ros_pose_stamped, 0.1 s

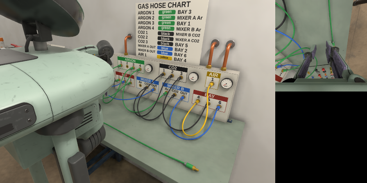R 512 214 143, 5 22 -97, -97 22 0, 30. Base. Camera -30 -421 519, 73 55 -41, 60 -80 -1
pose: {position: {x: 0.5117, y: 0.2144, z: 0.1432}, orientation: {x: -0.619, y: 0.777, z: 0.071, w: 0.092}}
gripper: {position: 0.0296}
base: {forward: 0.0000, left: 0.0000, turn_left: 0.000}

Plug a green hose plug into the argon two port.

pose: {position: {x: 0.4785, y: 0.2669, z: 0.1277}, orientation: {x: -0.678, y: 0.726, z: 0.078, w: 0.082}}
